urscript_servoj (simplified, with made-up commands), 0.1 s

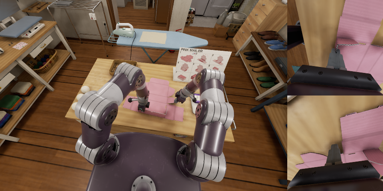R joints 8 60 20 76 32 27 -116, 508 -195 31, 4 23 -97, -98 18 0, 0. L joints -21 30 53 81 0 17 -77, 383 64 58, -1 0 -100, 99 -14 -1, 2. Torso joints 827. Base. Camera 9 9 849, 54 7 -84, 13 -99 0
right: servoj([0.1310, 1.0516, 0.3512, 1.3210, 0.5565, 0.4654, -2.0308])
right: rq_move(255)
left: servoj([-0.3681, 0.5228, 0.9245, 1.4168, 0.0024, 0.2910, -1.3423])
left: rq_move(249)
set_torso([0.827])
set_base([0.000, 0.000, 0.0000])

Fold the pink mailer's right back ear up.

right: servoj([0.0615, 0.9588, 0.3681, 1.3637, 0.3420, 0.4524, -1.7642])
left: servoj([-0.3724, 0.5338, 0.9040, 1.4352, 0.0100, 0.2765, -1.3784])
left: rq_move(254)
set_torso([0.820])
set_base([0.000, 0.000, -0.0004])
